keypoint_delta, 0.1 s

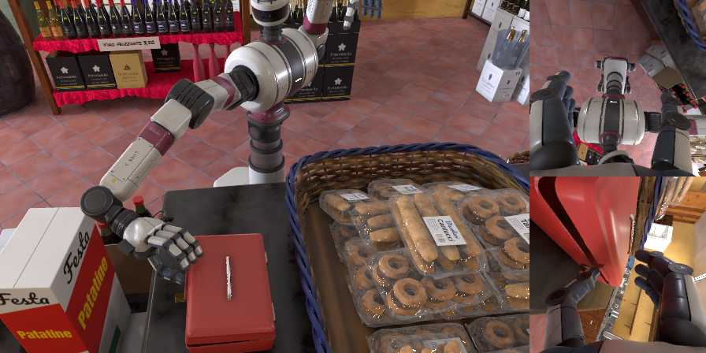R -173 649 507, 81 31 -49, 38 -93 4, 51, tips 0 -36 145, 23 33 147, 0 33 147, -23 33 147. L 272 348 1159, 0 100 0, -63 0 -78, 126, tips 0 76 145, 23 -74 147, 0 -74 147, -23 -74 147. Camera 747, -1 63 78, 100 1 0

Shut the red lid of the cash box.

R489507499503494500499503500t500503500i500501500m500500500r500500500 L500500500
